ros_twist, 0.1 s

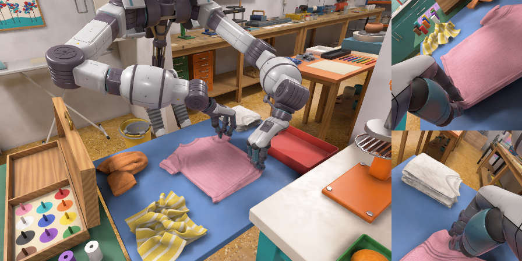R 628 -63 44, 0 6 -100, 12 99 6, 0, tips 22 48 154, 31 66 156, 4 59 154. L 858 -82 43, 6 4 -100, -3 100 4, 0, tips 22 -55 151, 30 -71 156, 6 -63 153. Base. Camera 1302 -621 585, -73 46 -51, 55 83 -5

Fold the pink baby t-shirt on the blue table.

right_twist: {linear: {x: 0.002, y: -0.058, z: 0.066}, angular: {x: 0.06, y: -0.01, z: -0.01}}
right_gripper: {position: 0.000}
right_thumb: {thumb_x: 0.000, thumb_y: 0.000, thumb_z: 0.000}
right_index: {index_x: 0.000, index_y: 0.000, index_z: 0.000}
right_middle: {middle_x: 0.000, middle_y: 0.000, middle_z: 0.000}
left_twist: {linear: {x: 0.001, y: -0.031, z: 0.020}, angular: {x: 0.24, y: 0.21, z: -0.02}}
left_gripper: {position: 0.000}
left_thumb: {thumb_x: 0.000, thumb_y: 0.000, thumb_z: 0.000}
left_index: {index_x: 0.000, index_y: 0.000, index_z: 0.000}
left_middle: {middle_x: 0.000, middle_y: 0.000, middle_z: 0.000}
cmd_vel: {linear: {x: 0.000, y: 0.000}, angular: {z: 0.00}}
